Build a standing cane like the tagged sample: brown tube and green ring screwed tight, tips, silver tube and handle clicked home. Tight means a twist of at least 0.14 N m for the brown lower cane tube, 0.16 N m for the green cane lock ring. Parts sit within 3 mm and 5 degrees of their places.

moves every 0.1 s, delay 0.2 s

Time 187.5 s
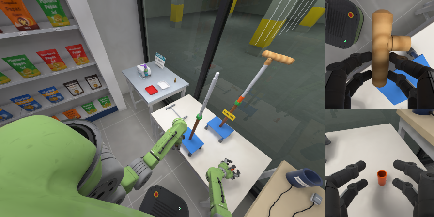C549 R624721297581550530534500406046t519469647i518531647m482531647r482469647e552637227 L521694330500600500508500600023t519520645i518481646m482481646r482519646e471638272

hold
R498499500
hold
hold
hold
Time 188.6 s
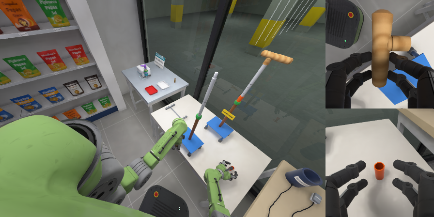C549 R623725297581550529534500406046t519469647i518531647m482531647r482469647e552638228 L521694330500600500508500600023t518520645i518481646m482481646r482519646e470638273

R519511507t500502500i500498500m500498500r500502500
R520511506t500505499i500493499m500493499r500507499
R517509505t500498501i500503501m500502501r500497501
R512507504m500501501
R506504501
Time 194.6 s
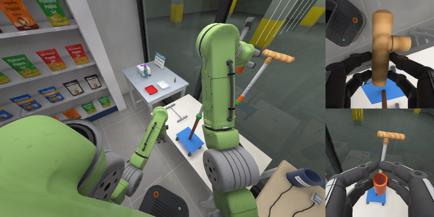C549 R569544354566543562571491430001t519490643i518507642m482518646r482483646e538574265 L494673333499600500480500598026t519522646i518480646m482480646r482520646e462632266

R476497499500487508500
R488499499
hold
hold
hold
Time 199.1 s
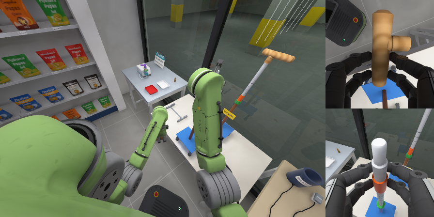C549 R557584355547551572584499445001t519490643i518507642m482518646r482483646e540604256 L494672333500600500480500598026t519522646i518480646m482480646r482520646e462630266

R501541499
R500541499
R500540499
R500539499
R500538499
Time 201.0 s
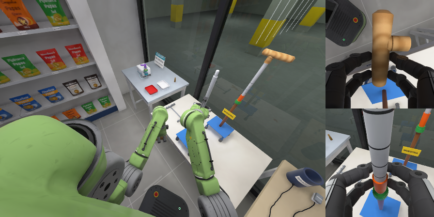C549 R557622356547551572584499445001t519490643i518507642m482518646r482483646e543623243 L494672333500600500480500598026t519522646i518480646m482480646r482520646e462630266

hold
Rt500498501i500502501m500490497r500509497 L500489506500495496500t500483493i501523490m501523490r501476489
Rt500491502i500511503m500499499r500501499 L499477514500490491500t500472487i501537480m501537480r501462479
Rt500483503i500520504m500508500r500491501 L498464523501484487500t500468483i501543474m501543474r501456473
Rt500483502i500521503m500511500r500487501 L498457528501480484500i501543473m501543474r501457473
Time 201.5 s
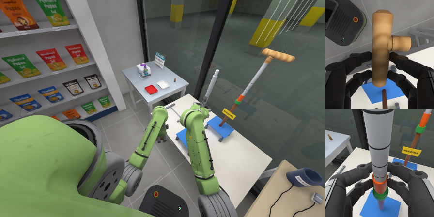C549 R557622356547551572584499445003t519489644i518508643m482518646r482483646e543623243 L494669335503600500476501597025t519521646i518480646m482480646r482520646e462628268

Rt500488501i500515502m500512500r500486501 L499452531501478482500i501543473m501543474r501457473
Rm500507501r500493501 L499451532501478482500m501543474r501458473
Rm500502500 L499450532501477481500i501544473m501543474r501458473
R500499497 L499451531501477481500
L499451530501478481500
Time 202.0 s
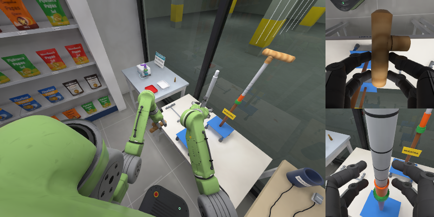C549 R557622356547551572584499445044t519470646i518530647m482531647r482469647e543623243 L495644352534594509442514580023t519520645i518480646m482481646r482519646e462618277

R499499498e500499500 L500451530501478482500e495492520
R499499497r500500499 L501451529500478481500e495495520
R497500494 L503451528500478481500e495494517
R491499485 L504449527500478480500e496491514
R485499475 L506449525499478479500e497493513
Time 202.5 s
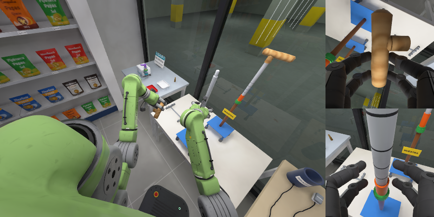C549 R556621355547551572584499445044t519470646i518530647m482530646r482470646e543623242 L495618369556578527423537552023t519520645i518480646m482481646r482519646e459611287

R481499468 L508448523499478479500
R483500465 L510448521499478478500
R497499462500503500500 L512448520499479478500
R514500461500506500500 L514448520498479477500
R530500464500508500500 L518448517498480477500
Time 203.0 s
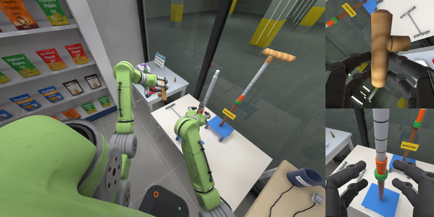C549 R549621342547551572584500445044t519470646i518530647m482530646r482470646e544624230 L499594381566558548427564524023t519520645i518480646m482481646r482519646e458607293

R539500469499509500500 L521448513498481477500
R534500476499508500500 L527449506499484477500
R524500483500506500500 L531451500499487476500
R513499490 L535455493499490477500
L538459486499493479500
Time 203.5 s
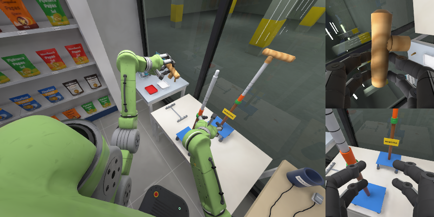C549 R564621326556551565576500435044t519470646i518530647m482530646r482470646e548625219 L511565389567530568459591500023t519520645i518480646m482481646r482519646e463604295

L541465478499498482500
R500500499 L543473471498503485500
L543481466498507489500
L542487462498510492500
L539490462498512494500
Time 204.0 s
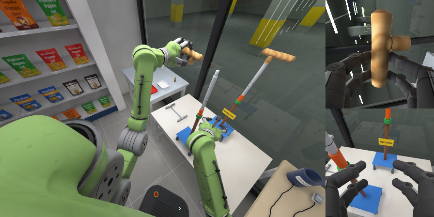C549 R565621325557551565575499434044t519470646i518530647m482530646r482470646e548625219 L530549380570513570486599496023t519520645i518480646m482481646r482519646e471602292

L537492464498512494500
L528494472499509496500
L519496481499506497500
L509497490
hold
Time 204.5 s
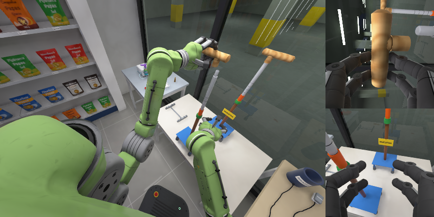C549 R565621325557551565575499434044t519470646i518530647m482530646r482470646e548625219 L549545363583507556495600494023t519520645i518480646m482481646r482519646e475603289

L499499498501501500500
hold
hold
Le509509515
Li501544473m501543474r501458474
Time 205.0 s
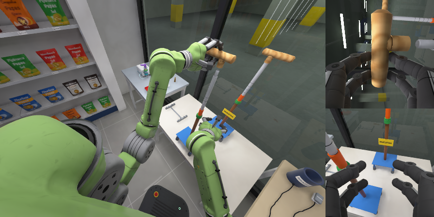C549 R565621325557551565575499434044t519470646i518530647m482530646r482470646e548625219 L550545362583507555496600494023t519520645i518480646m482481646r482519646e475603289

L500501499
Re500499500 L500503498499501501500e503504506
L499504497499501502500
L498504497499501503500
L499505497
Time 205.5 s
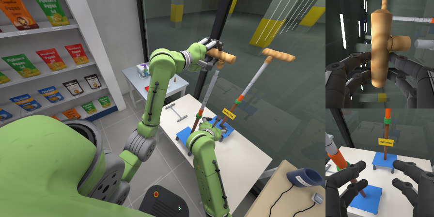C549 R565621325557551565575499434044t519470646i518530647m482530646r482470646e548624219 L550545362584508554494600494023t519520645i518480646m482481646r482519646e477605292

L500505498
L501505500
L501505500
L500505500
L500505499
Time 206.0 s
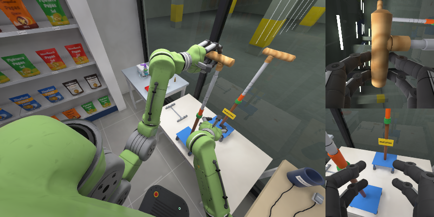C549 R565621325557551565575499434044t519470646i518530647m482530646r482470646e548624219 L550548362584510553493599493023t519520645i518480646m482480646r482519646e477606291

L500505498
L500504498
hold
hold
Re501493497 L500505499e497501493
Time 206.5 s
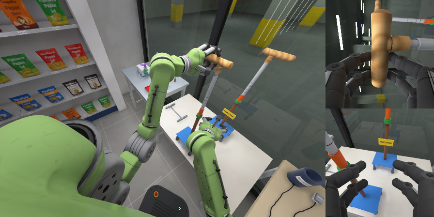C549 R565621325557551565575499434044t519470646i518530647m482530646r482470646e548624219 L550550362584510553492599493023t519520645i518480646m482480646r482519646e476608290

L500511499e495504491
Re500496499 L499512498e496508493
L499511498
L500509499
L501512501
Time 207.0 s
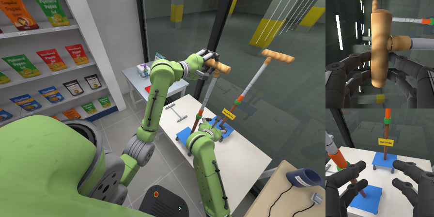C549 R565622325557551565575499434044t519470646i518530647m482530646r482470646e548624218 L550555362584509553493600493023t519519645i518480646m482480646r482518646e475611288

L501512501
Lt499472485i501545472m501544473r501460475
Lt500472485m500545472r500460474
hold
hold
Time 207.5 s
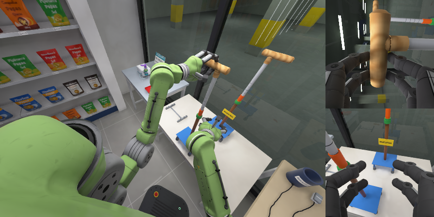C549 R566622326557551565575499434044t519470646i518530647m482530646r482470646e548624219 L550556362584508554495600494023t519517645i518478646m482478646r482516645e474612287

L501505500499500501500t500485494i500526490m500526490r500478490
L500500499500500500500t499500500i500501500m500501500r500500501
L500499499t500501500i500499500m500499500r500501500
Lt500501500i500499500m500499500r500501500
L499499498t500501500i500499500m500499500r500501500
Lt500502500i500499500m500499500r500502500
Lt500511501i500493500m500493500r500512500
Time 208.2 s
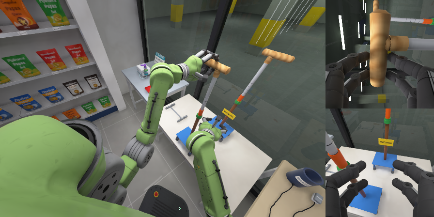C549 R565622325557551565575499434044t519470646i518530647m482530646r482470646e548624218 L550556361584508554495600494029t518520645i518475647m482475647r482519646e474612287

L498499497t500515501i500488500m500488500r500517500
L491499493i500490500m500490500
L482499488
L474499483
L470499479
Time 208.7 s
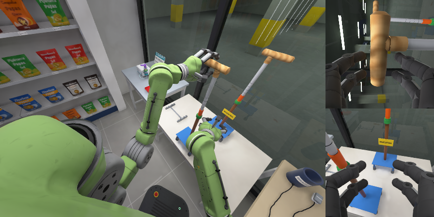C549 R565622325557551565575499434044t519470646i518530647m482530646r482470646e548624218 L546556359584508554495600494054t518535646i518465647m482465647r482535646e472613285

L468499478
L470499480
L475499483
L482500488
L490500493
